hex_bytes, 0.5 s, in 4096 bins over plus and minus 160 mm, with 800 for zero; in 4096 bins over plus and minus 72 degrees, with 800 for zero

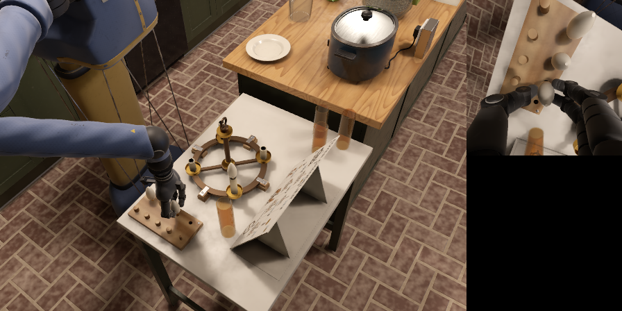R -280 1185 773, 1 100 -1, 24 1 97, 22, tips 0 -22 176, 15 23 178, -15 22 178. Base. Camera 1255, -5 77 64, 100 7 0

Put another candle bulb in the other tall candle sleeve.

788ACC3807FF7F8320F4B80081B7F98007DF7FB8007E57FD800800800
